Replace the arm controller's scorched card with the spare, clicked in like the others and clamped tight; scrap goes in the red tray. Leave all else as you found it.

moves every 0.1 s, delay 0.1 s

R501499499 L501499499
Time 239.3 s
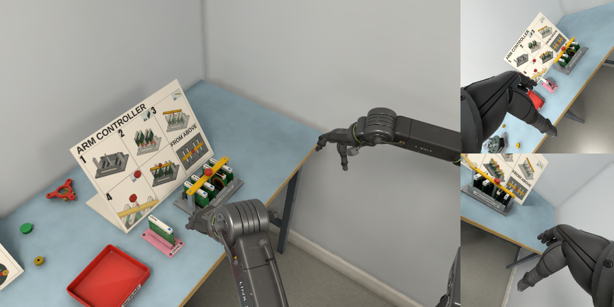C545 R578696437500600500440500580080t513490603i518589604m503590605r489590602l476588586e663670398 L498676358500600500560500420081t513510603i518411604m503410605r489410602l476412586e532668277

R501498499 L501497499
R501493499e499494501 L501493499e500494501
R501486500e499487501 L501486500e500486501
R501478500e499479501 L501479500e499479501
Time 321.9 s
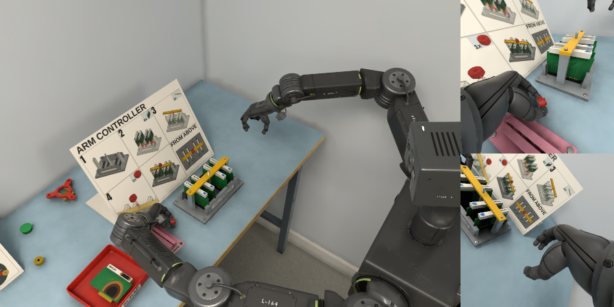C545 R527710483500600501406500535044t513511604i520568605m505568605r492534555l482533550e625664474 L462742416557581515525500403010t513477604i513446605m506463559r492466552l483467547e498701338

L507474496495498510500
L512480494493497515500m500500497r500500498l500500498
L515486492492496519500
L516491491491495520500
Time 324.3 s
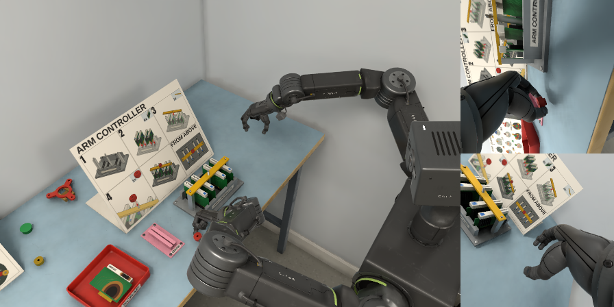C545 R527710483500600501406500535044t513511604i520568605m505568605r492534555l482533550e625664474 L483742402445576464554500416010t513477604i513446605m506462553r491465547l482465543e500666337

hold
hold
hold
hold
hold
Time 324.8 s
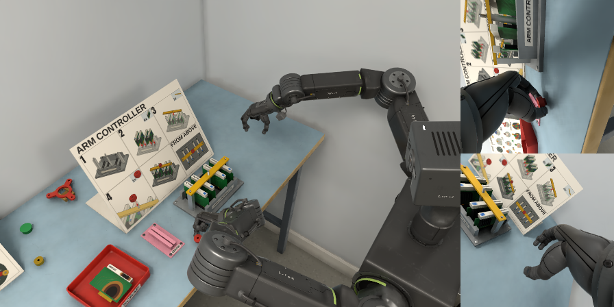C545 R527710483500600501406500535044t513511604i520568605m505568605r492534555l482533550e625664474 L483744402445575464554500416010t513477604i513446605m506462553r491465547l482465543e500667338

L500500500
L499500500
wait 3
Lt501491498i502509498r500499500
Lt500497499i500503499
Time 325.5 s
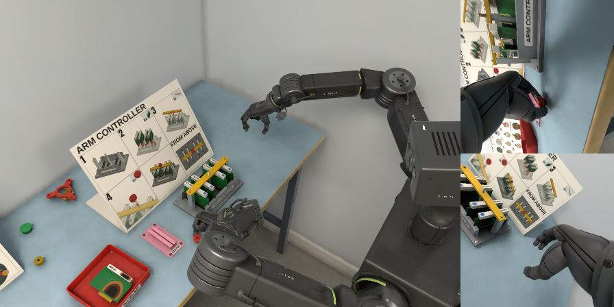C545 R527710483500600501406500535044t513511604i520568605m505568605r492534555l482533550e625664474 L483744402445575464554499416010t513477604i513446605m506462553r491465547l482465543e500668338

Lt500501500i500499500r500501500
Lt500501500i500499500r500501500
Lt500502500i500498500
Lt500502500i500498500
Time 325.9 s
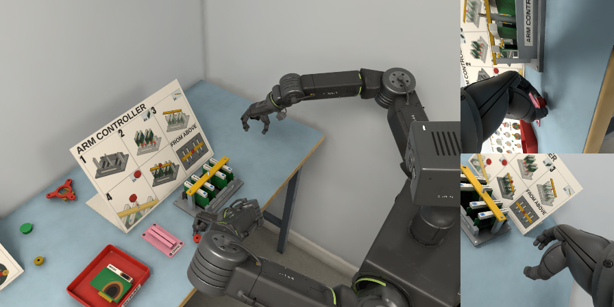C545 R527710483500600501406500535044t513511604i520568605m505568605r492534555l482533550e625664474 L483744402445575464554500416013t513479604i513444605m506462553r491465547l482465543e500668338

Lt500506500i500494500m500500501r500500501l500500501
Lt500507500i500492500m500501505r500500503l500501503
Lr500501503
Li500496500m499500505r500501506l501502505
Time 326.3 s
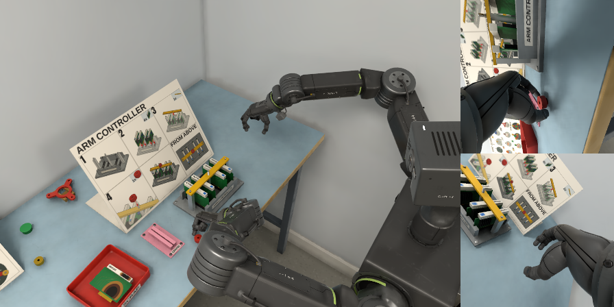C545 R527710483500600501406500535044t513511604i520568605m505568605r492534555l482533550e625664474 L483744402445575464554500416020t513483604i513439605m506462554r491465548l482465544e500668338

Lm499500505l500500503
Ll500500503
L500499499501499499500m500501503r500500502l500500501
L500499498505497495500l500500501
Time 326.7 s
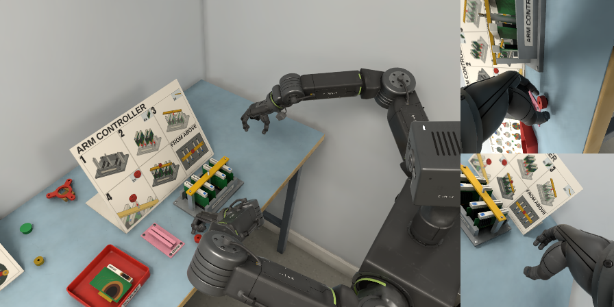C545 R527710483500600501406500535044t513511604i520568605m505568605r492534555l482533550e625664474 L483744402445575464554500416025t513486604i513435605m505463561r492466554l482466548e500668338

L499498498509494490500r500500501
L499498498513492487500m500500501l500500501
L498498498514491486500
L498499498515490485500
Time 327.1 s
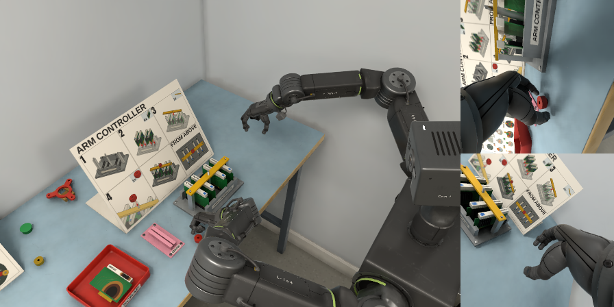C545 R527710483500600500406500535044t513511604i520568605m505568605r492534555l482533550e625664474 L483744402453582467559501419024t513486604i513435605m505464562r492466555l481467549e499669334

L498499498515490485500e495507479
L498499498515490485500
L498499497515490485500
L498499497515490485500
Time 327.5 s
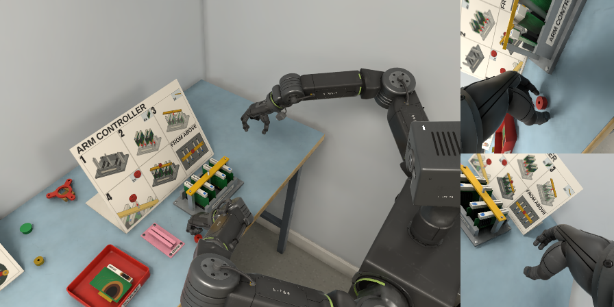C545 R527710483500600500406500535044t513511604i520568605m505568605r492534555l482533550e625664474 L483744402472594478568503427024t513486604i513435605m505463563r492466555l482467550e497671327

L498499497515491485500
L499500497514491485500
L499500497513491486500
L499499498510493490500
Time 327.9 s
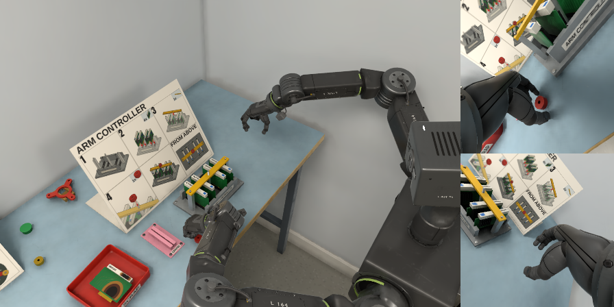C545 R527710483500600501406500534044t513511604i520568605m505568605r492534555l482533550e625664474 L483744402493600494577501436024t513486604i513435605m505463563r492466555l482467550e495675317

hold
hold
hold
Lt500498500i500502500l501501501
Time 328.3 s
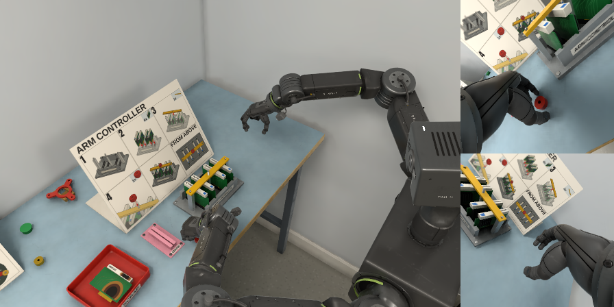C545 R527710483500600501406500535044t513511604i520568605m505568605r492534555l482533550e625664474 L483744402500600500580500440024t513486604i513435605m505463563r492466555l482467550e495676315

Lt500495500i500505500
hold
Lt500496500i500505500
Lt500497500i500505500
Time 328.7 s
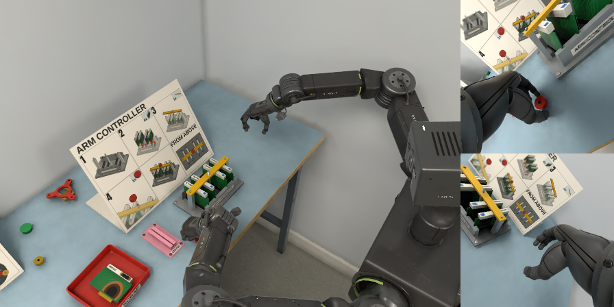C545 R527710483500600501406500535044t513511604i520568605m505568605r492534555l482533550e625664474 L483744402500600500580500440018t513482604i513439605m505463563r492466555l482468550e495677315

Lt500497500
Lt500497500i500505500
Lt500497500i500505500
Lt500496500i500505500
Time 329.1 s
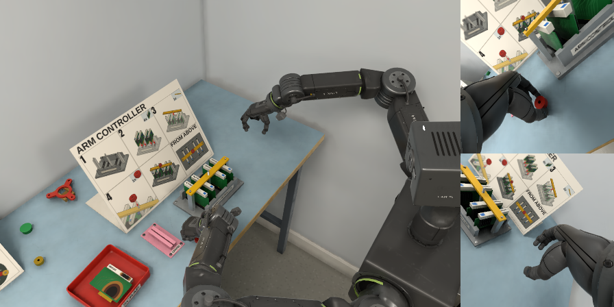C545 R527710483500600501406500535044t513511604i520568605m505568605r492534555l482533550e625664474 L483744402500600500580500440013t513480604i513444606m505463563r492466555l482468550e495677315

Lt500498500i500503499
Lt500493499i501507498m500500498r500500499l500499498
Lt501489497i502511496m500500497r500500497l501500498
Lt501488497l501500498
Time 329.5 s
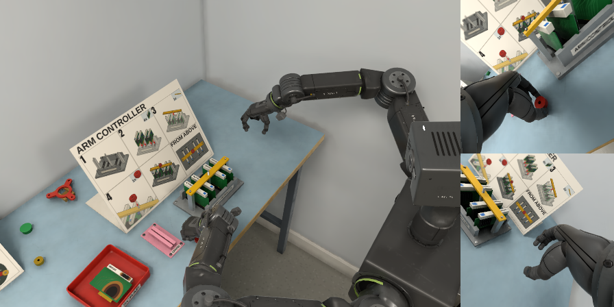C545 R527710483500600501406500535044t513511604i520568605m505568605r492534555l482533550e625664474 L483744402500600500580500440012t513479605i513446605m505463562r492466555l482467549e495676315

L501495499t501487497i502512497m500500497l501500498e501495502
L501488499m500500497r500500498l500500498
L501475500r500500498l500500498
L501464500i501512496m500500497r500500498l500500498
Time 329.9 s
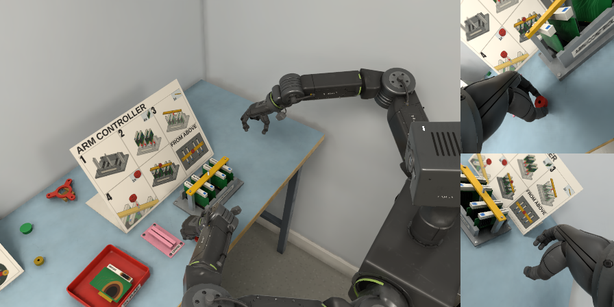C545 R527710483500600501406500535044t513511604i520568605m505568605r492534555l482533550e625664474 L483742402500600500580500440010t513478604i514446606m505463558r492467552l483467547e495675315

L501450499
L501441500m500500498r500500498l500500498e508473495
L502438507m500500498r500500498
L503441517
